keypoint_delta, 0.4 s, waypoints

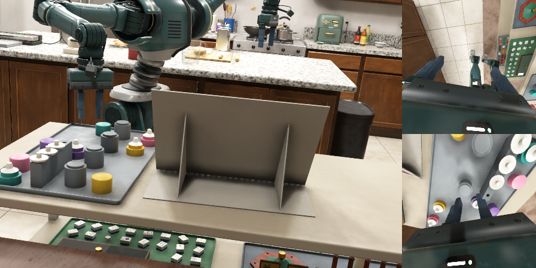R -271 336 1199, 0 100 0, -89 0 -45, 34. L 288 184 1960, 0 100 0, -47 0 -88, 110. Base. Camera 494, 2 29 96, 100 -8 0

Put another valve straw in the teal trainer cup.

R422514461500500499500499499 L500500500 B500500500
